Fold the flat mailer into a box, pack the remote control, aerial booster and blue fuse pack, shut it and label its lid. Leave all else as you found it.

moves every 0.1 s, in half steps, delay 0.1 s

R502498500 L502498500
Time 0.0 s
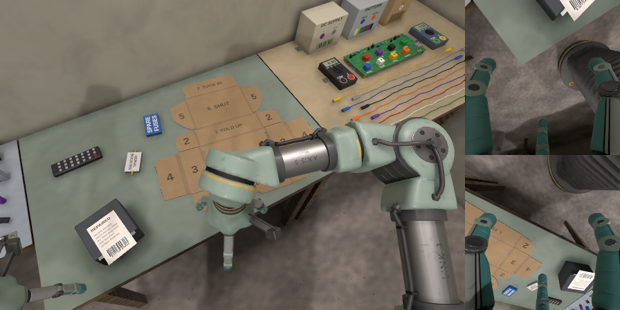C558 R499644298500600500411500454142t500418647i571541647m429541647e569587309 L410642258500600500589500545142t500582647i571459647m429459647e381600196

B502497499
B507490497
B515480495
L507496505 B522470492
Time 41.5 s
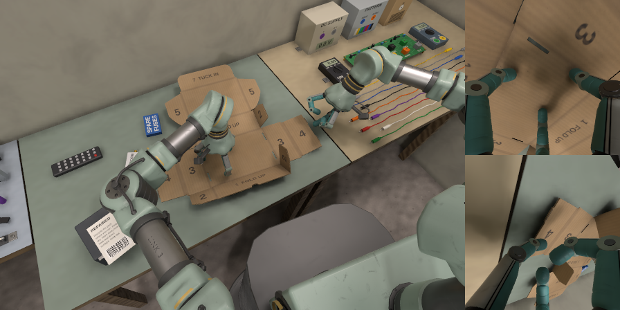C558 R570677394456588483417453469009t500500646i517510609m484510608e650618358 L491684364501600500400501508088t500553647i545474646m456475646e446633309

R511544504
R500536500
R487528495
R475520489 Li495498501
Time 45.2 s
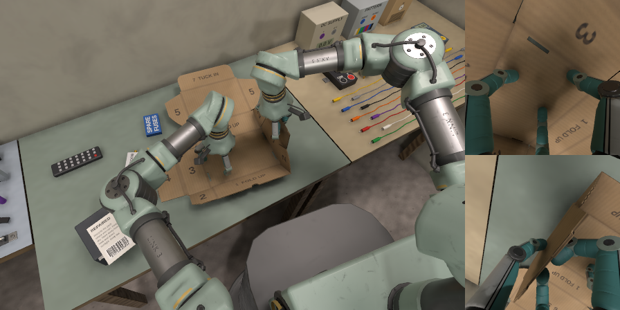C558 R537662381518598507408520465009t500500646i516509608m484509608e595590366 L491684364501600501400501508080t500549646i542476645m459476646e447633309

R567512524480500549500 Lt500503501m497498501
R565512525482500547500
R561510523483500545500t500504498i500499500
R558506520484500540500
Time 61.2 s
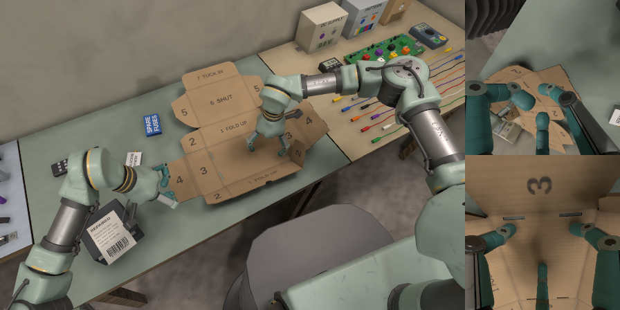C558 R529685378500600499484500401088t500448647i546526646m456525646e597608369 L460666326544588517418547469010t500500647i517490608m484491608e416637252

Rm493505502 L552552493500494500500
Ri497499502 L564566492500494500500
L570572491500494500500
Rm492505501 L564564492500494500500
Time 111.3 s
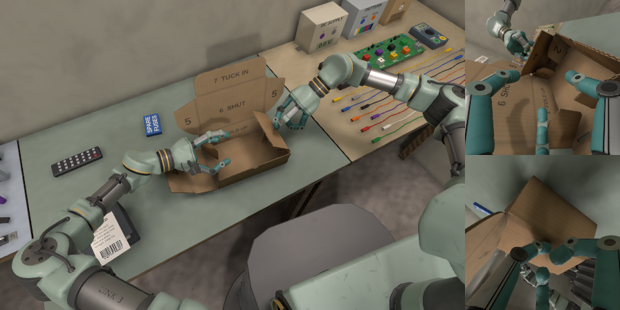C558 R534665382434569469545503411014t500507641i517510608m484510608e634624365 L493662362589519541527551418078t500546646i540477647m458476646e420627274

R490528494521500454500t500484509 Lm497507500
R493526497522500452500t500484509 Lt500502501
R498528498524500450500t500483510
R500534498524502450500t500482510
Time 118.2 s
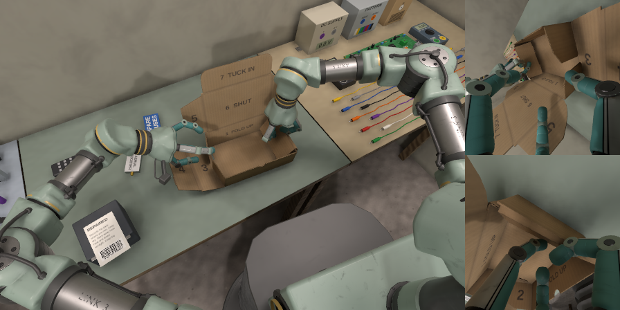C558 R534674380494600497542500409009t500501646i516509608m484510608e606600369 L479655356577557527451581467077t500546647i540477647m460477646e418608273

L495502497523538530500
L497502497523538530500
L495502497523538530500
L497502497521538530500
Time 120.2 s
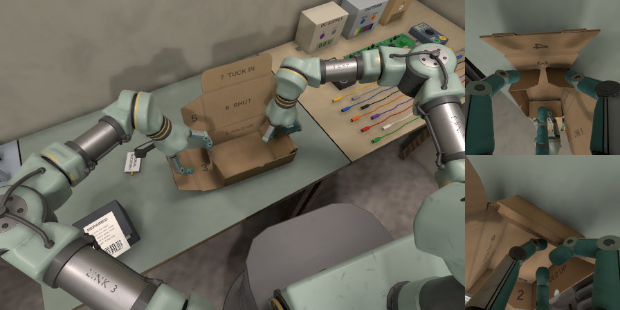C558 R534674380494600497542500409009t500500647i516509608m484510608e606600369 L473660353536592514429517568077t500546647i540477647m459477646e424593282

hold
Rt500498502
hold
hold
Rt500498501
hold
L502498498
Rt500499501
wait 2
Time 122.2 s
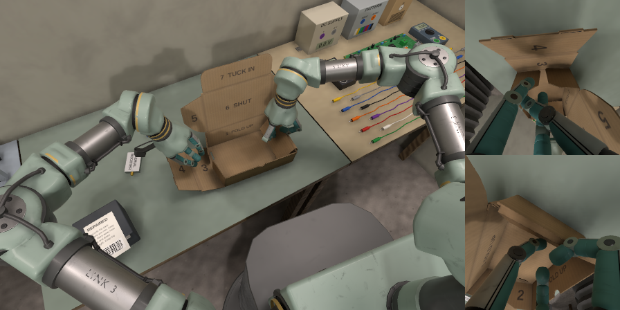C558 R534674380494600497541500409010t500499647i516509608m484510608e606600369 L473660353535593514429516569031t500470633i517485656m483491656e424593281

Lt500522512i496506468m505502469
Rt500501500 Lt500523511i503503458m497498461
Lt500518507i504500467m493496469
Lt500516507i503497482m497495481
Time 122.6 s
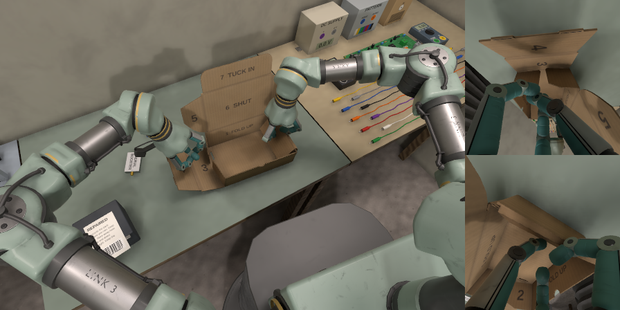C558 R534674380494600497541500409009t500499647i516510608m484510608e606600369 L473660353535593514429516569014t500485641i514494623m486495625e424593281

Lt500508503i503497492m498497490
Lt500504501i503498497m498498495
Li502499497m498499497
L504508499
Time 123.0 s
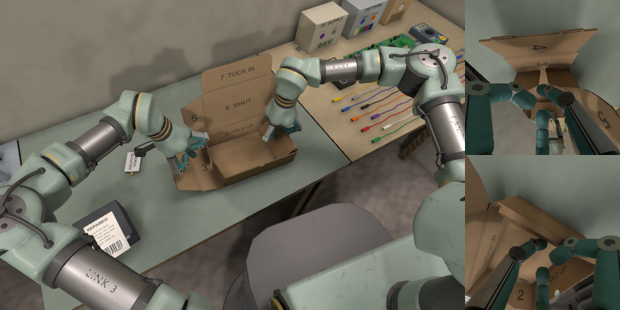C558 R534674380494600497541500409009t500500647i516510608m484510608e606600369 L473660353535593514429516569009t500499647i516491610m485491609e424593281

L506522501i500500499
L506548501
L506570499
L506586499
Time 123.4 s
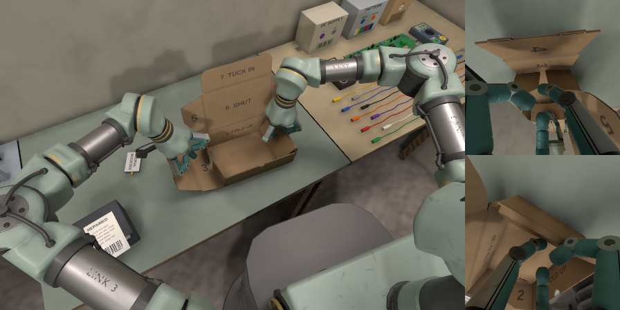C558 R534674380494600497541500409009t500500647i516510608m484510608e606600369 L473664354535593514429516569009t500500647i517490608m483491608e424596283

L503592497500500502500
L503586497
Rt500501499 L503574497
R506498499502504498500 L504560499
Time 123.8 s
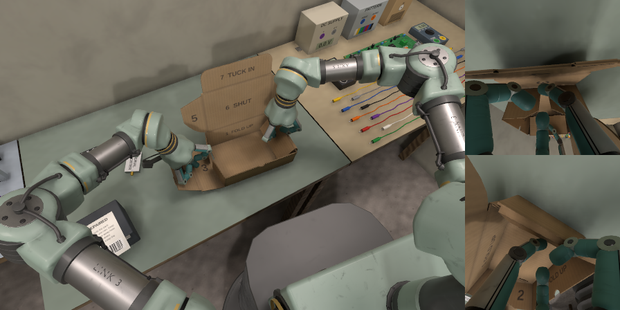C558 R534674380494600497541500409009t500500647i516510608m484510608e606600369 L473677353535593514429516569009t500500647i517490608m483491608e424602284

R508496498505508493500 L504550499
R507496496509514486500 L502544500
R505496495514522480500 L502538498t500501500
R503498495519530475500 L505536493t500505503
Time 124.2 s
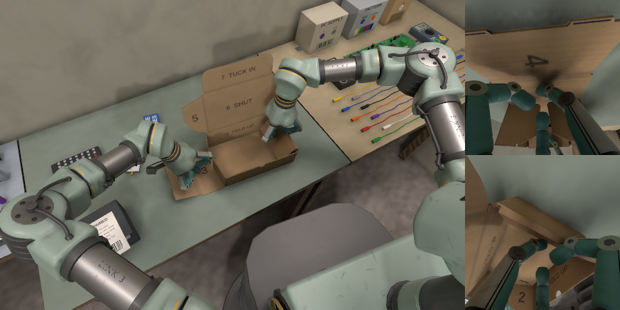C558 R534673380497600499538501408009t500500646i517510609m484510608e604599369 L473685354534593515429515569012t500496644i517490608m483491608e424606285

R501500496521536473500i500500499 Lt500507504
R502502498523538472500 L506526489t500511507
R502502498523540472500t500499500 L505524487496500501500t500513509
R502502498522540471500t500499501 Lt500515510
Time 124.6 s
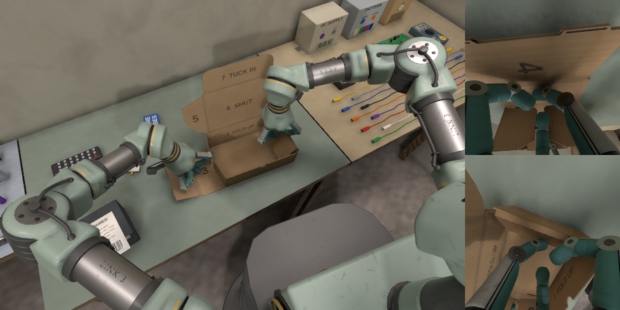C558 R534674380513599510520507402010t500501646i516510608m484510608e593594367 L473687355535592516429515569016t500490639i517490608m483491608e424608286

R501502496522540471500 Lt500517511
R501502496522538471500 Lt500518512
R502502498522538471500t500499501 Lt500520513
R502506498521538473500 Lt500521513
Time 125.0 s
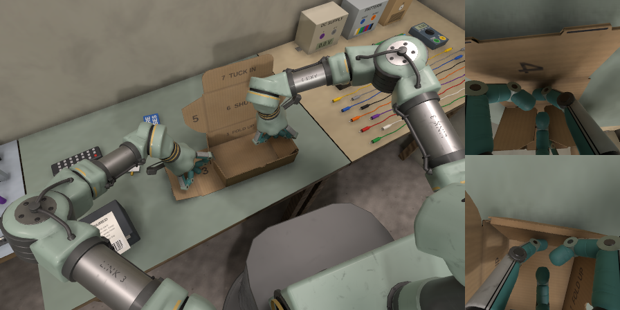C558 R535674379531594517501517402010t500501646i516510608m484510608e581593364 L473686355535592516429515569015t500491640i517490608m483491608e424607286

R502512498520538477500t500498501 Lt500520512
R499524496517534486500 Lt500521512
R497538497515530495500 Lt500523513
R497542497512520499500t500497502 Lt500524513
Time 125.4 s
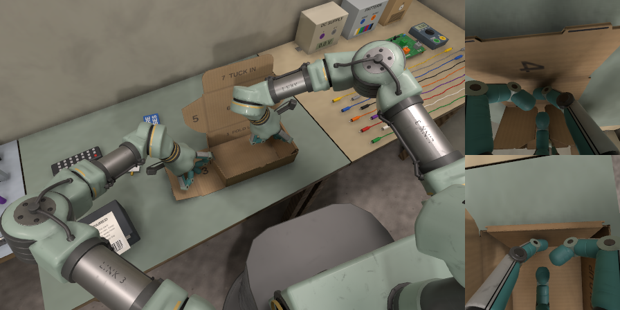C558 R535675379544588519486527405010t500502646i516510608m484510608e573594362 L473686355535592516429515569015t500492641i517490608m483491608e424607286

R498536498506512501500t500496502 Lt500525513
R498528498 Lt500527513
R498520498 Lt500528514
R502516502t500496503 Lt500529514
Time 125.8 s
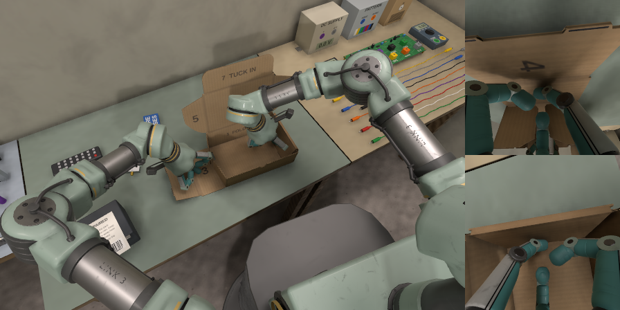C558 R534680378546587519478532408010t500501646i516510608m484510608e570598362 L473686354535592515429516569014t500492642i517490608m483491608e424607286

R507512503 Lt500531514
R513508505t500496502
R516504507t500496502 Lt500531514
R518502508 Lt500532514
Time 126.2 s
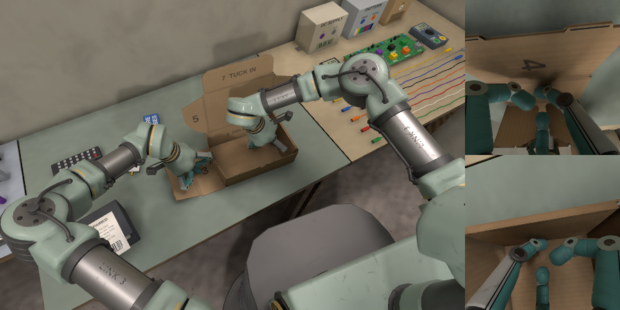C558 R534682378546587519478532408010t500501647i516510608m484510608e570600362 L473685354535592515429516569014t500493643i517490608m483491608e424607286

R520498508
R521496510t500495502 Lt500536513
R520492508 Lt500537513
R520490508 Lt500538513
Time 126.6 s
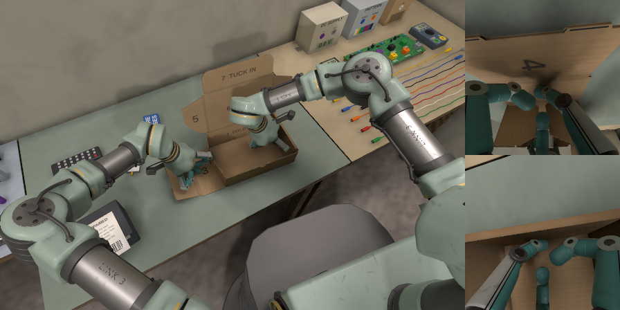C558 R536682379546587519478532408011t500502645i516510608m484510608e572599363 L473685354535592515429516569014t500494643i517490608m483491608e424607286

R520490508t500492504 L503532493t500535513
R523490509 Lt500536514
R523490511t500490505 Lt500538514
Rt500488506
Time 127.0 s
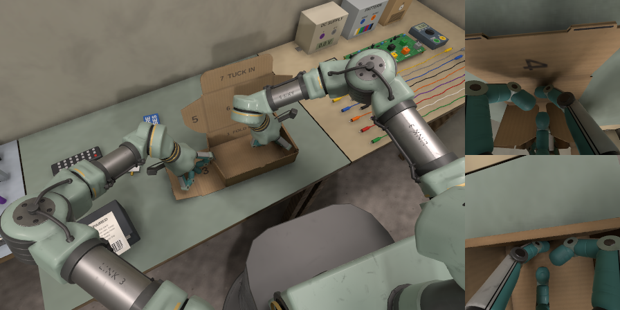C558 R537681379546587519479532408013t500505644i516510608m484510608e573598363 L474685354536592515429516569013t500495643i517490608m483491608e424607286

R519492510
hold
R517498511
R516504509t500485507
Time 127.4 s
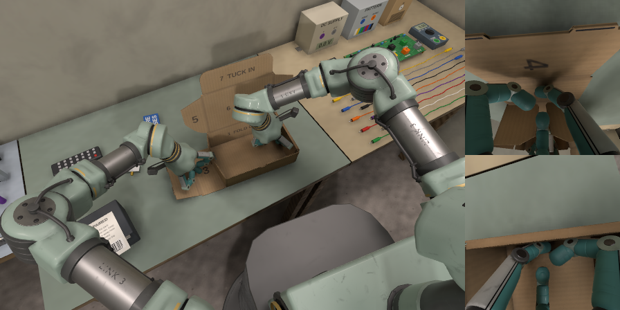C558 R538680380546587520479532408014t500507644i516510608m484510608e574597363 L474685354536592515429516569013t500495643i517490608m483491608e424607286

R514512509t500484507
R514518509t500483507
R512520508t500482508
R512516508t500481508
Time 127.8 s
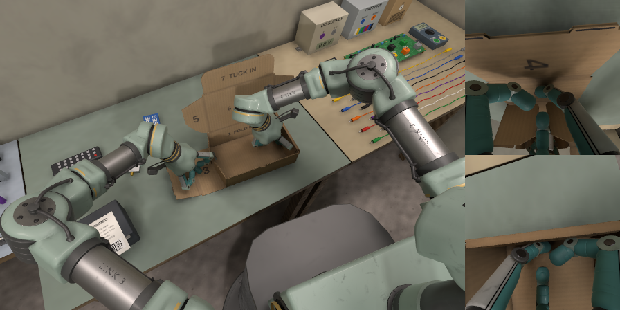C558 R538682380546587519479532408013t500505644i516510608m484510608e574599363 L474685354536592515429516569013t500495643i517490608m483491608e424607286

Rt500480508 Lt500537513
Rt500479509
Rt500478509
R513504511
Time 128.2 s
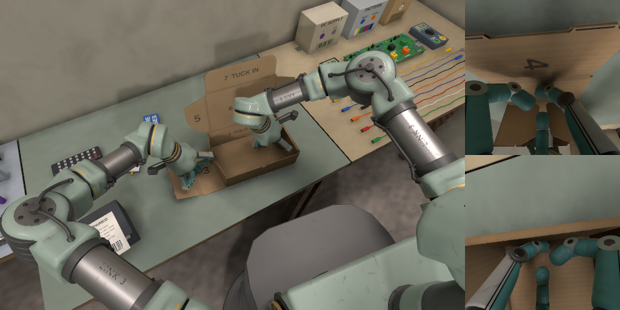C558 R538683379546587519478532408011t500503645i516510608m484510608e573599363 L475685354536592515429516569012t500496643i517490608m483491608e424607286

Rt500478509
R508504510t500477509
R501502506
R495496503t500477509 Lt500537514
R490490502t500478509
R488482501498496500500t500480508
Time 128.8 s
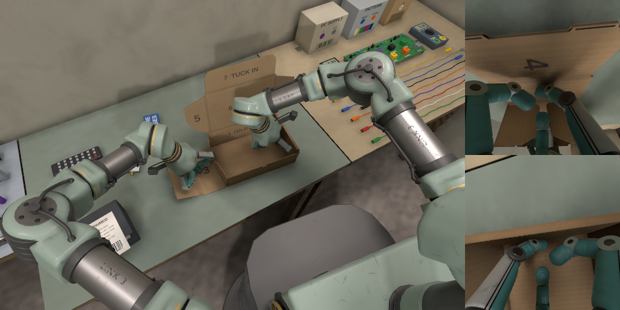C558 R537683379546587519478532408011t500497647i516510608m484510608e572599362 L475685354536592515429516569012t500496643i517490608m483491608e424607286

R492474502496490499500t500482507
R496468501491482496500 Lt500538514
R498464502489476494500t500490503
R500464502484472493500t500494502
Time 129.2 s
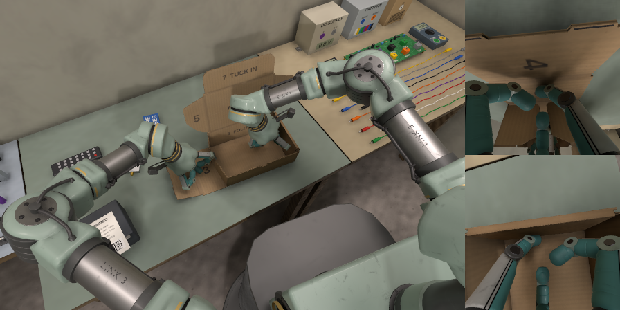C558 R535679378546587519483530406017t500489652i516510608m484510608e571596362 L475685354536592515429516569012t500496643i517490608m483491608e424607286

R499472504482468494500t500496501
R499482504480464492500t500496502
R499488506479460490500t500498501
R499492504477456491500t500499501
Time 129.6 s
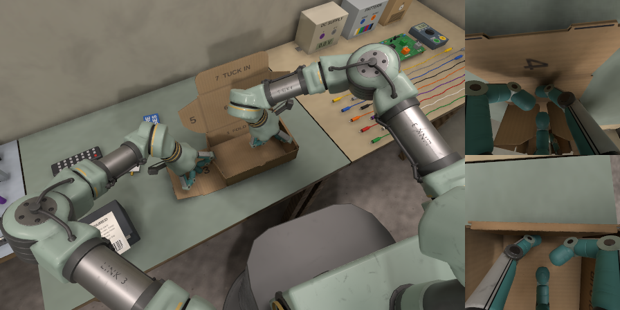C558 R535675379546587519500521402016t500489651i516510608m484510608e571593361 L475685354536592515429516569012t500496644i517490608m483491608e424607286

R499492504475454489500t500500501
R497494503475454491500t500501500
R497494503477456491500
R497496503480462492500t500503498
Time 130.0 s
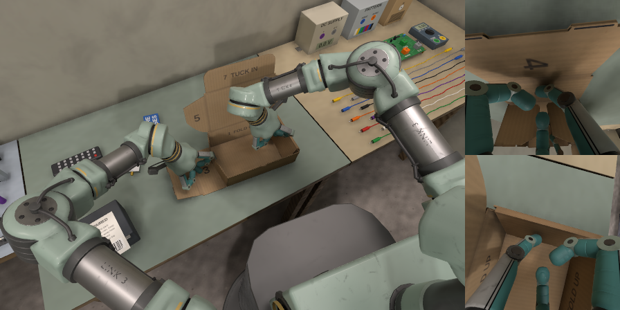C558 R535674379546587519522510403016t500490652i516510608m484510608e570592360 L475685354536592515429516569012t500496644i517490608m483491608e424607286

R498496502484470493500t500503498
R498498502489480494500t500504498 Lt500537513
Rt500505497
Rt500506497
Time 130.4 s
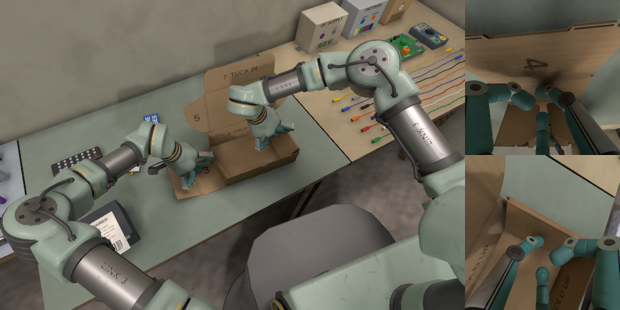C558 R534673380546587519540499408013t500495649i516510608m484510608e569591359 L475685354536592515429516569012t500496644i517490608m483491608e424607286

Rt500506497
Rt500505497
hold
Rt500502499
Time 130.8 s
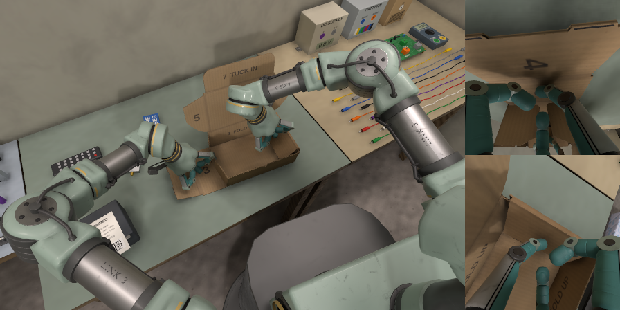C558 R534673380546587519541498409010t500501645i516510608m484510608e569591359 L475685354536592515429516569012t500496643i517490608m483491608e424607286

hold
hold
R500502500502504502500t500499501
R500504500505508503500
R502504500509518504500t500498502
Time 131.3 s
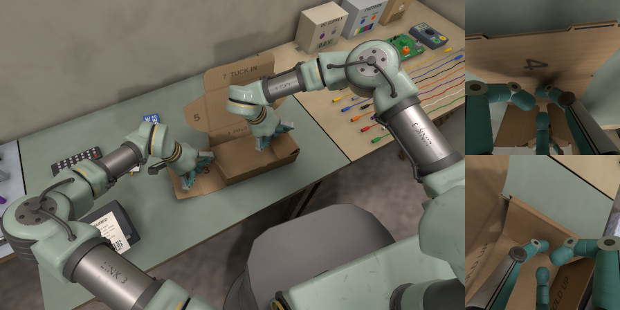C558 R534673380546587519540499408011t500503645i516510608m484510608e569591359 L475685354536592515429516569012t500496643i517490608m483491608e424607286

R504504499513526505500t500497502
R506502501518534506500
R508502500522540507500t500497502
R510502500523542509500 Lt500538514
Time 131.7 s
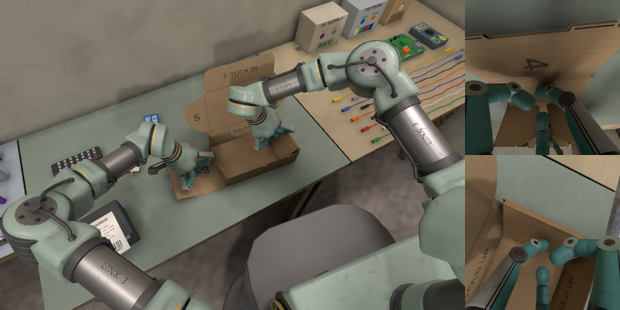C558 R535674379546587519527507404010t500501646i516510608m484510608e570591360 L475685354536592515429516569012t500496643i517490608m483491608e424607286

R510504500523544509500t500497501
R512504499523544509500
R512504499523544509500
R510512498523542509500
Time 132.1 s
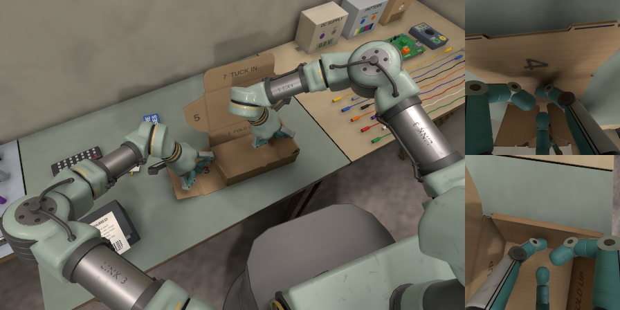C558 R536674379546587519504520402009t500500647i516510608m484510608e572592361 L475685354536592515429516569012t500496644i517490608m483491608e424607286

R506522499520540508500
R502532498518534506500 Lt500538513
R500540498513526505500t500497502
R498536498t500496503 Lt500537513
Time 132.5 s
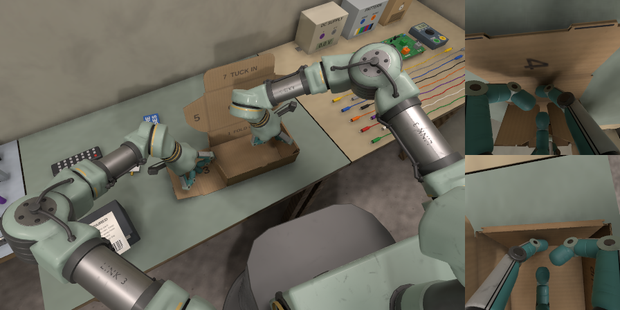C558 R536676379546587519485529406010t500502645i516510608m484510608e572594362 L475685354536592515429516569012t500496644i517490608m483491608e424607286

R498532500
R498524500t500494504 Lt500537513
R500520502 Lt500536513
R505516503t500493504
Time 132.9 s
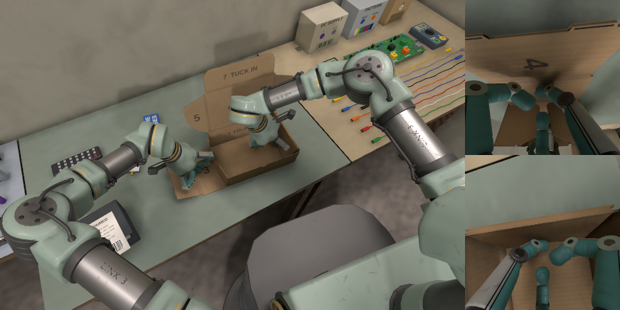C558 R535681378546587520478532408011t500503645i516510608m484510608e571598362 L475685354536592515429516569012t500496644i517490608m483491608e424607286

R509512504t500492504
R513508505
R518506506t500491504 Lt500536513
R521504510t500491505
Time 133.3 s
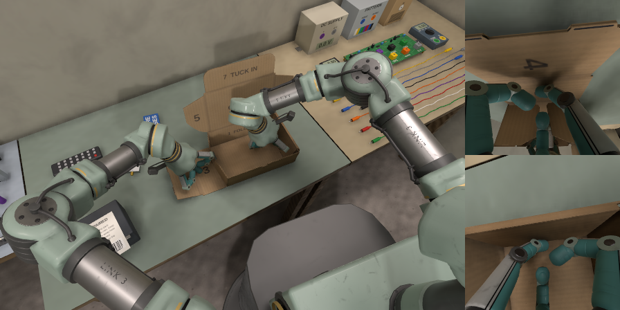C558 R536682379546587520478532408011t500503645i516510608m484510608e571599362 L475685354536592515429516569012t500496643i517490608m483491608e424607286

R525502511t500490505
R527498510 Lt500536513
R527496510t500488506
R527494510500502498500t500486507
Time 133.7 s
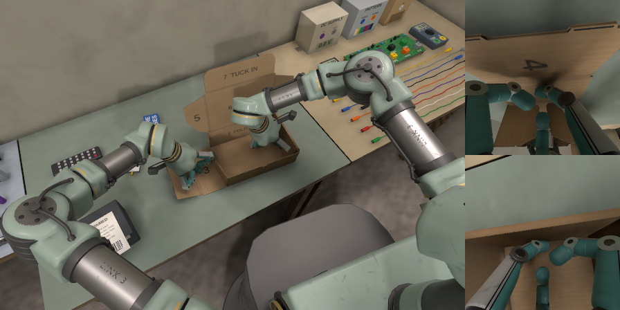C558 R537683379545587520479532408012t500505644i516510608m484510608e572599363 L475685354536592515429516569012t500495643i517490608m483491608e424607286

R527492510
R527492510t500483509 Lt500536514
R529492512
R529492512t500481510 Lt500536514
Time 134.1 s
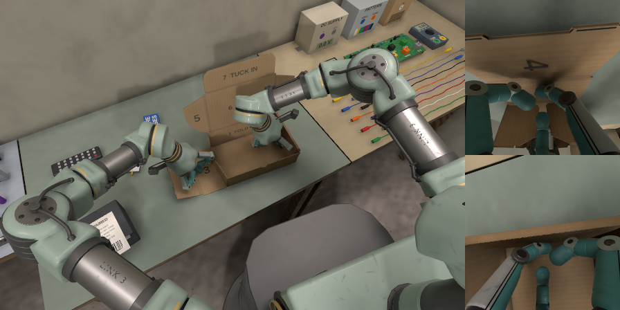C558 R538681380545587519478532408014t500508643i516510608m484510608e575598363 L475685354536592516429516569012t500496643i517490608m483491608e424607286

R525492511t500481509 Lt500537514
Rt500481509
R514494507t500481508 Lt500537514
Rt500480508
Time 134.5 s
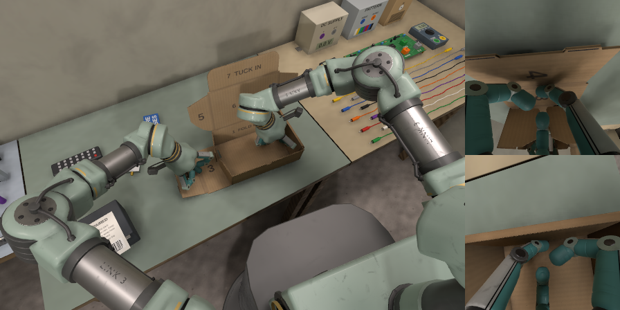C558 R541681380545587519478532408011t500503646i516510608m484510608e576597364 L474685354536592516429516569012t500497643i517490608m483491608e424607286

R514500509t500480508 Lt500538514
R512506508t500480508
R512514508t500480508 Lt500538513
R510520508t500479508 Lt500538513
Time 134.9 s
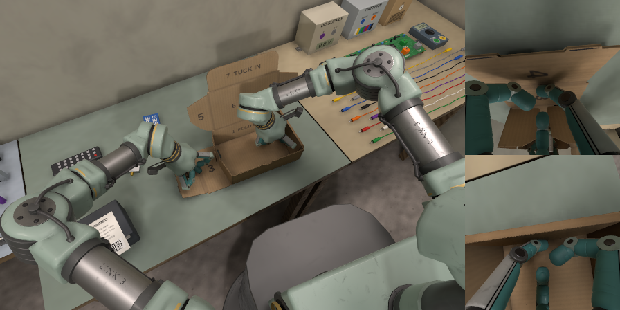C558 R541681380545587519478532408010t500502646i516510608m484510608e576597364 L474685354536592516429516569011t500497644i517490608m483491608e424607286

R510520508
R510516508
hold
Rt500481507
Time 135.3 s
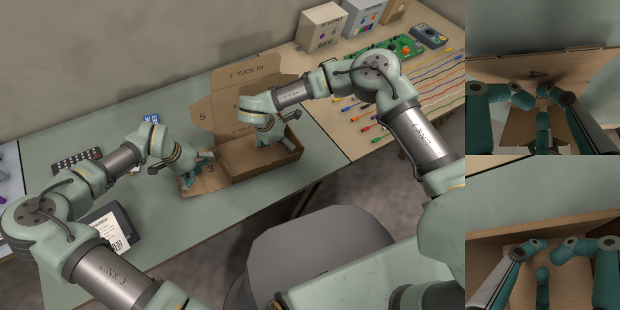C558 R540683380546587519478532408009t500500647i516510608m484510608e576599364 L475685354536592516429516569011t500498644i517490608m483491608e424607286

hold
hold
R504506507t500482507
R497504505
R490502502t500483507
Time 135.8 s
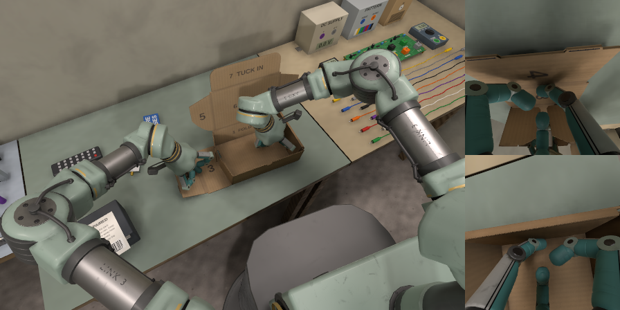C558 R540683380546587519478532408010t500499647i516510608m484510608e575599364 L475685354536592516429516569011t500498644i517490608m483491608e424607286

R488496501
R487490499500498500500
R489484498498494498500
R491476498495490497500t500493503
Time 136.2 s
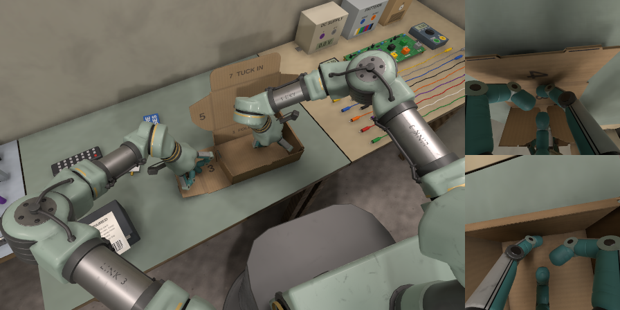C558 R538682379546587519478532408016t500490651i516510608m484510608e573599363 L474685354536592515429516569011t500497644i517490608m483491608e424607286

R494470499491484496500t500496502
R496466501489478494500t500499501
R498464500487472495500
R498472500484468493500t500502499
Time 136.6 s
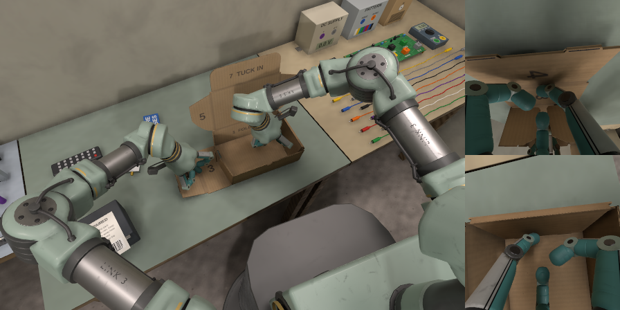C558 R537679379546587519485529405018t500486653i516510608m484510608e572596362 L474685354536592515429516569011t500497644i517490608m483491608e424607286

R498480500482466492500t500503499
R497488503479462490500t500502499
R497492503477460491500t500502499
R497494503477458491500t500504498
